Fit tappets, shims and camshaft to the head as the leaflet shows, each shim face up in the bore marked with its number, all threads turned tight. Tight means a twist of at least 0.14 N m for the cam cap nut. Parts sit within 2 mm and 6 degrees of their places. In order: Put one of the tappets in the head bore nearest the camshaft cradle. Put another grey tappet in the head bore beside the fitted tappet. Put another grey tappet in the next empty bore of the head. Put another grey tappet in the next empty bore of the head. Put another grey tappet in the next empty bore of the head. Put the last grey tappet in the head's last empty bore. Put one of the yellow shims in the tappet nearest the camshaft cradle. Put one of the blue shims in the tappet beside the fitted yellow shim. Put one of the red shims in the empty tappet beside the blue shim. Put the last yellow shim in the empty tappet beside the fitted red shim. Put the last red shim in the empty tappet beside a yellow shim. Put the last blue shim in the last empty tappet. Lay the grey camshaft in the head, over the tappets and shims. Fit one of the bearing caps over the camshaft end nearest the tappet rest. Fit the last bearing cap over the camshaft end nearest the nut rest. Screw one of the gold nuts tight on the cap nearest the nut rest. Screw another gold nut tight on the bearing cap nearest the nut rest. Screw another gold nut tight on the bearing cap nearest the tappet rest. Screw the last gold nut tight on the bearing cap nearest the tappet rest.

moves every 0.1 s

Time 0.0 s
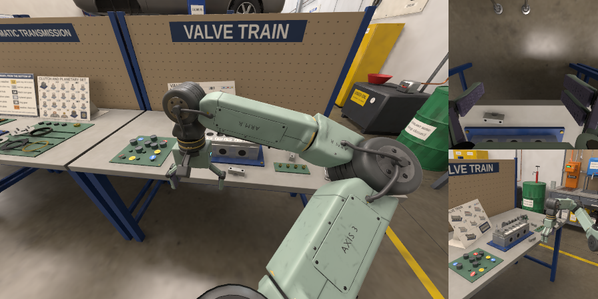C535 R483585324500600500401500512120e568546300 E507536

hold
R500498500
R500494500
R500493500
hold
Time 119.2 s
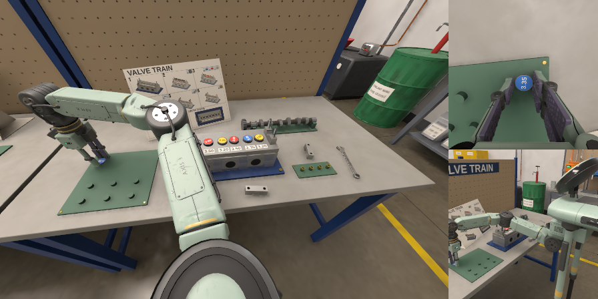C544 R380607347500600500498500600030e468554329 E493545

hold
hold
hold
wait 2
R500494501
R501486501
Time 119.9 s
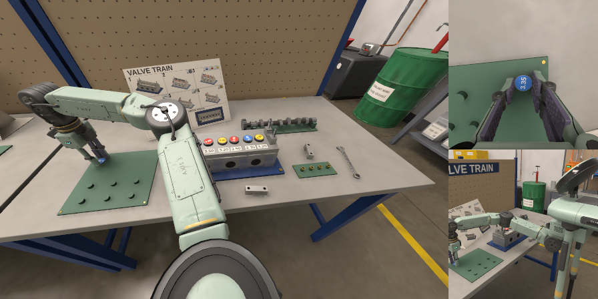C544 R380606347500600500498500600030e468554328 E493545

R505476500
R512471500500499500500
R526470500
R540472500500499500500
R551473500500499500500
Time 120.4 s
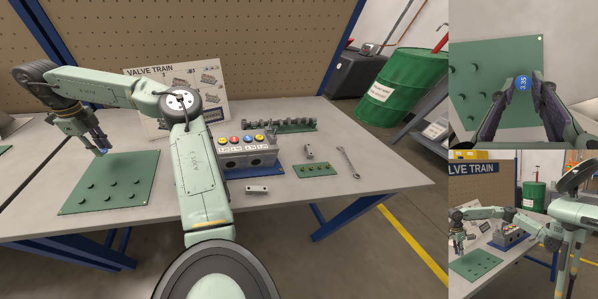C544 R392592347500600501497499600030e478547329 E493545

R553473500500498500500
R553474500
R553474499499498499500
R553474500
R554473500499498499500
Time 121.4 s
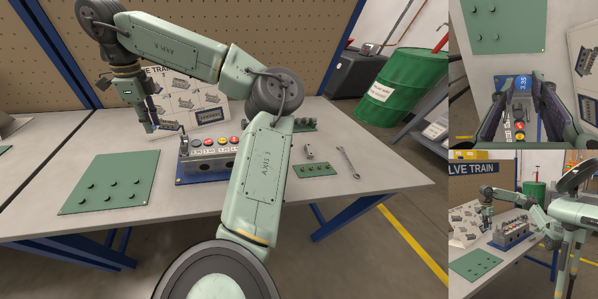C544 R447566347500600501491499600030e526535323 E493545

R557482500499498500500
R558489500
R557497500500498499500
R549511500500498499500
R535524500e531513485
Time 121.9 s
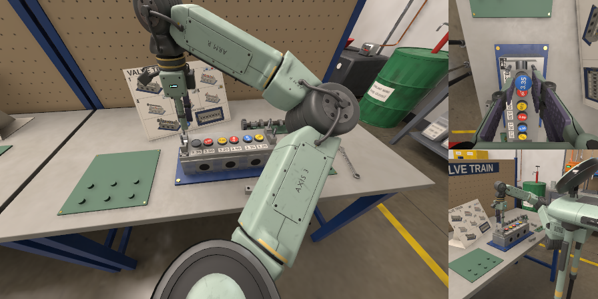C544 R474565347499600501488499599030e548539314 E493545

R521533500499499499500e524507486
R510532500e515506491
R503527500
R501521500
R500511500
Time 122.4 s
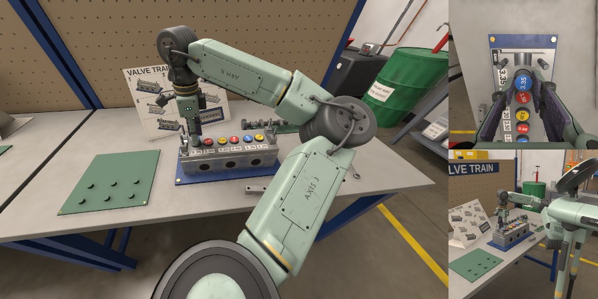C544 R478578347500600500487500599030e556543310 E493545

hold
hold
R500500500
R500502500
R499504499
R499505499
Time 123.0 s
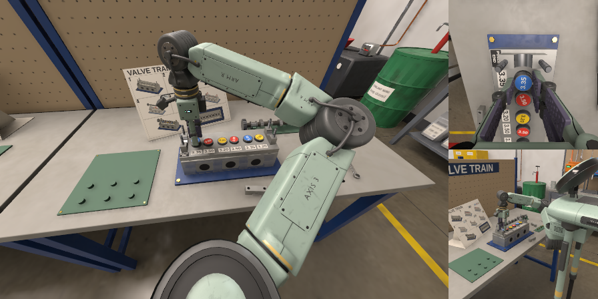C544 R477579347500600500487500599030e556544310 E493545

R500505500
R500505500
R500505500
hold
R500500500
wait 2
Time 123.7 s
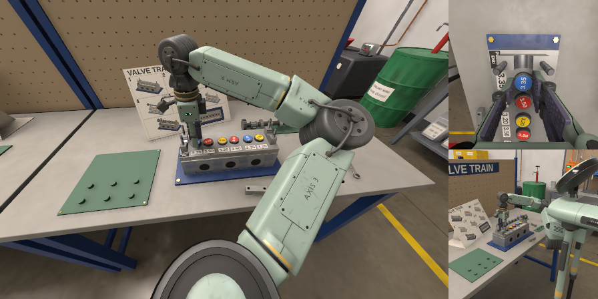C544 R477581347500600500487500599030e556545310 E493545

hold
hold
hold
R500500500500500500508
hold
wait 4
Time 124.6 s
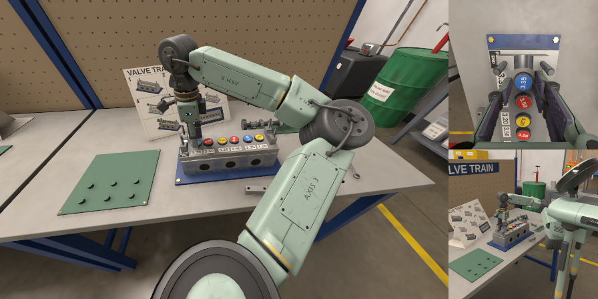C544 R477581347500600500487500599038e556545310 E493545

R500493500
R500484500
R500475500
R500469500
R501467501
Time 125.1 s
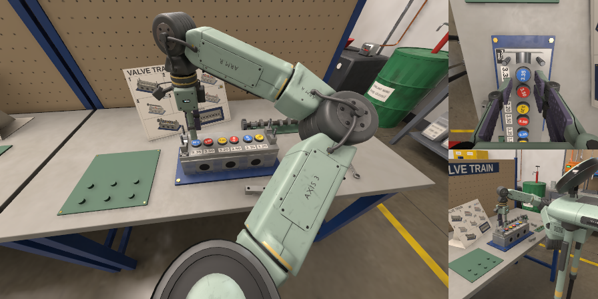C544 R477570347500600500487500599038e554541310 E493545

R504468503500500500525
R514478509
R524490515
R536502523
R545509529e517506488
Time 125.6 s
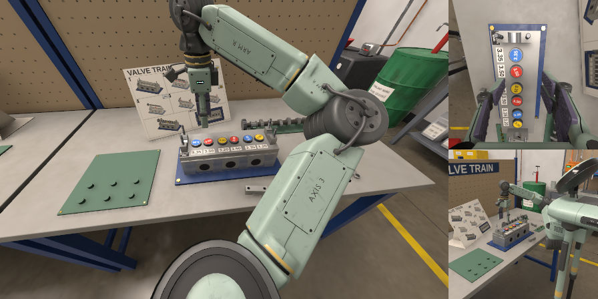C544 R489564354500600500487500599063e556539308 E493545

R550512532e517502484
R550512532e515504487
R548511531e512509493
R548512532
R550513533
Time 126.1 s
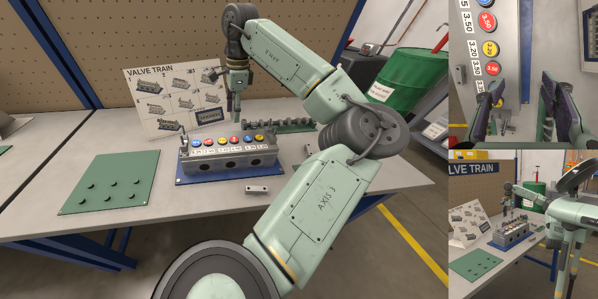C544 R514570370500600500487500599063e563543303 E493545

R549513532e503500496
R550513532e501497497
R550512532
R548514532
R547516532
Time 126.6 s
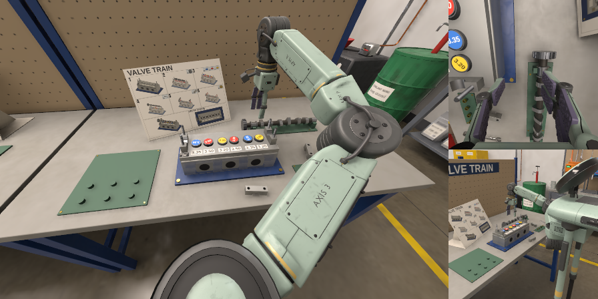C544 R539577386499600499487501599063e563545304 E493545

R547518531
R546518531
R545519530
R539519527501499499500
R528518519
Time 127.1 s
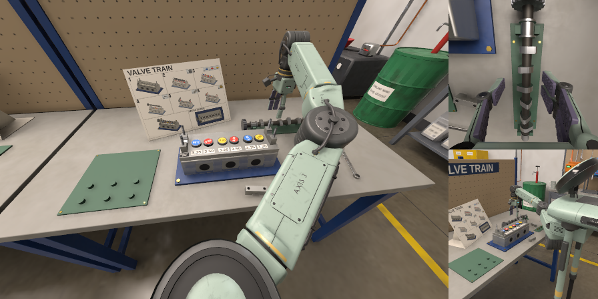C544 R560585400499600499487501599063e555550314 E493545

R513515510
R504509504
hold
R499500501
hold
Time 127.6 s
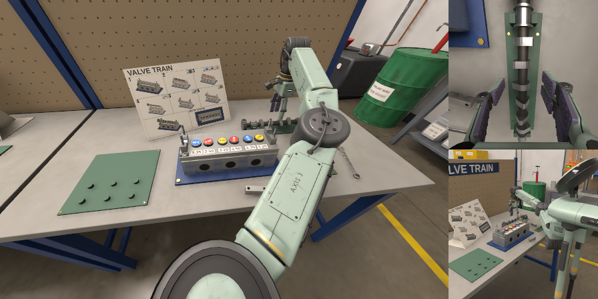C544 R563589402500600500486500599063e554552316 E493545

hold
hold
R500507501500501500480
R500515502
R500522501
R500524500
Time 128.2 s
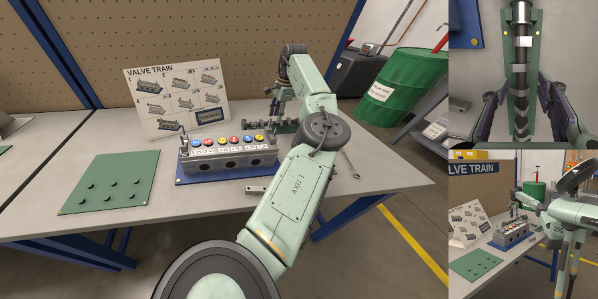C544 R563594403500600500487500599050e555555315 E493545

R500522500
R500518500
R500511500
hold
hold
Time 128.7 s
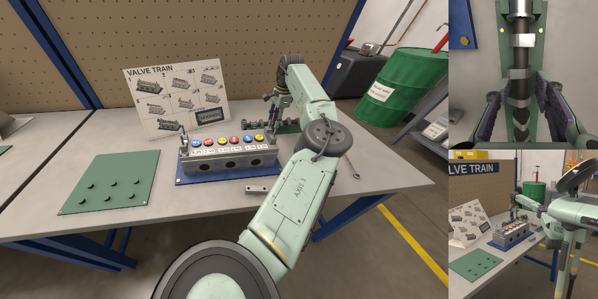C544 R563602403500600500487500599043e558559314 E493545

R500500500500500500473
R500500500
hold
hold
hold
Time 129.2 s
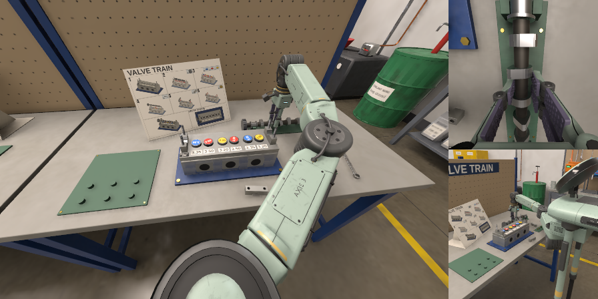C544 R563602403500600500487500599027e558559314 E493545

hold
hold
hold
hold
hold
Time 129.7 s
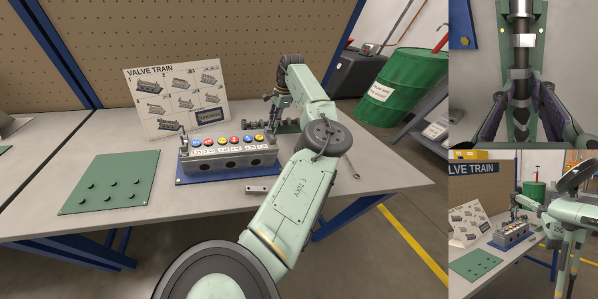C544 R563602403500600500487500599027e558559314 E493545

R500494500
R500487500
R499475500
R498462499
R494457495
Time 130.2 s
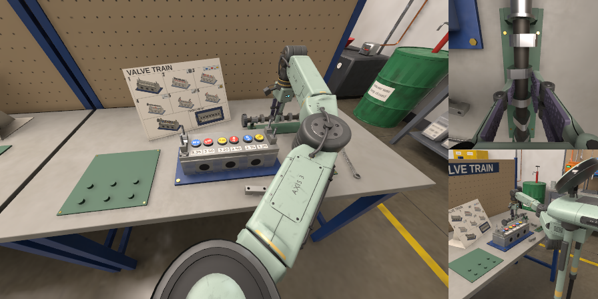C544 R562594402499600500487500599027e556555315 E493545

R489454491
R479456483500500500500
R471455476
R466458472
R464457471
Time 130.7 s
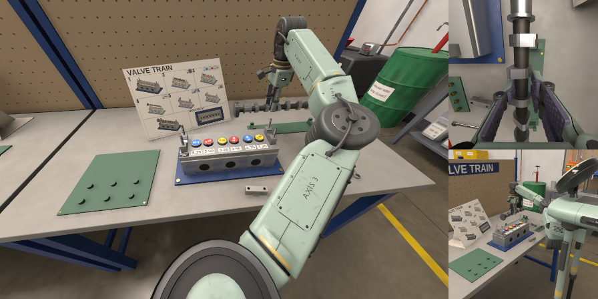C544 R550575393500600500488500599027e558545309 E493545

R463458471
R462460470
R460466469
R457471466
R455479465
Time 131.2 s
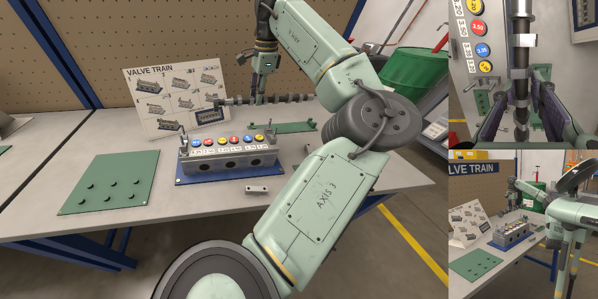C544 R530560377500600500488500599027e560537301 E493545

R455485465
R455491465
R453493464
R453494464
R455495465
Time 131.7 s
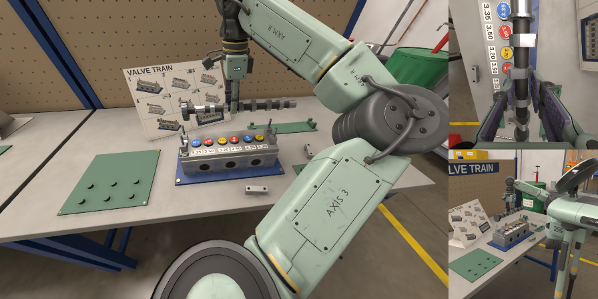C544 R506559359500600500488500599027e561533297 E493545

R459498468
R467501474
R479508483
R489514491
R496519497
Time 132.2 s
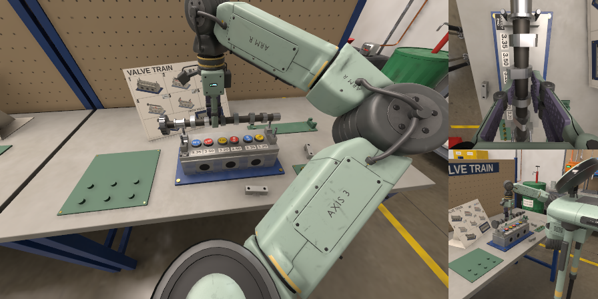C544 R494565349500600500487500599027e561532296 E493545

R499520500
R500516500
R500510499e504504499
R500502499e502501498
R500497499e500499499
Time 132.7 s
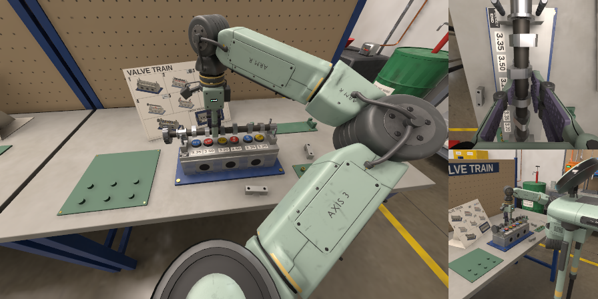C544 R494573350499600500487500599027e564536297 E493545

Re499498499
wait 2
R500496499
R500498499500500499500
R500499499
R500499499
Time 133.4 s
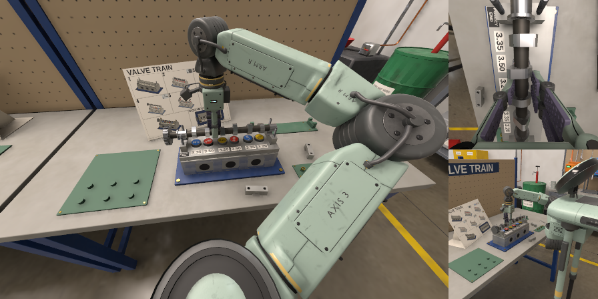C544 R494574350500600500487500599027e564536297 E493545

R500499499
R501499499
R500499499
R500499499
R500499499
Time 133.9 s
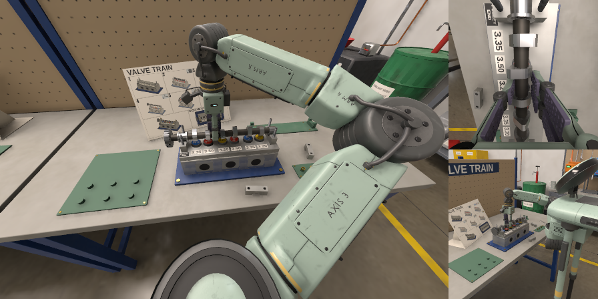C544 R494577349500600500487500599027e564537297 E493545

R500499499
R500499499
R500500500
R500500500
R500500500
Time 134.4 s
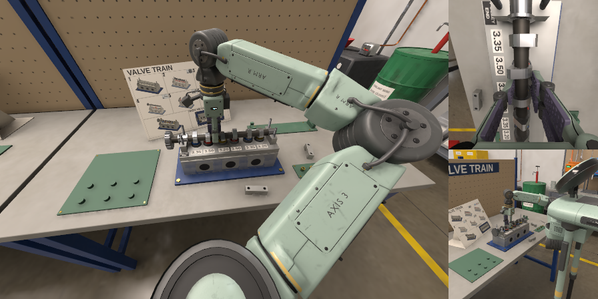C544 R494579350500600500487500599027e565538297 E493545

hold
R500495500
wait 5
R500494499
hold
hold
hold
R500494500500500500515
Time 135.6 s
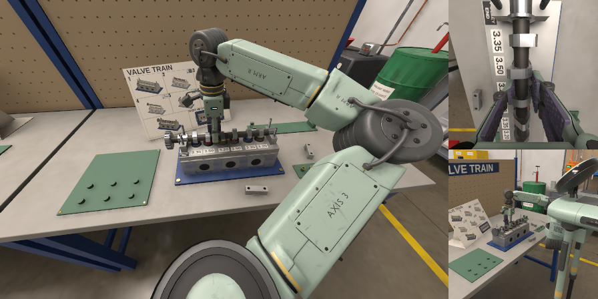C544 R494579349500600500487500599027e565538297 E493545

R500499500
R500500500
hold
hold
hold
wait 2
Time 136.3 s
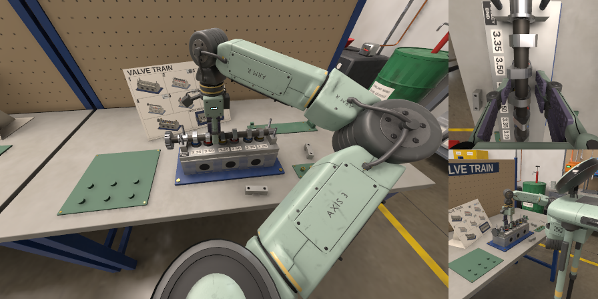C544 R494579350500600500487500599042e565538297 E493545

R500493500
R500485500
R501476500
R502473497
R509475490500501500500
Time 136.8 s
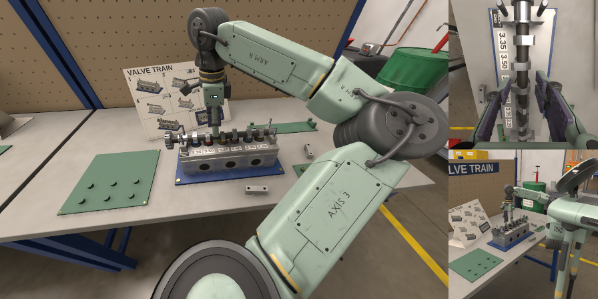C544 R495569349500600500487500599042e563535297 E493545

R518480481500502500488
R529489471500503500500
R536497464500503500500
R537508462499504500500
R535518464499504500500
